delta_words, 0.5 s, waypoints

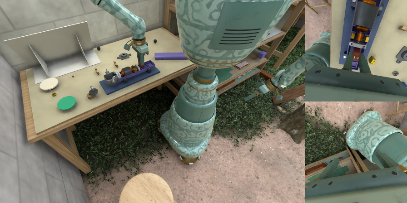R 632 764 663, -45 89 10, -76 -32 -56, 110. L -75 551 761, 0 100 0, -54 0 84, 19. Base. Camera 1408, -1 77 64, 100 1 0

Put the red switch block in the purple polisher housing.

L down 18 close 6 B500500500
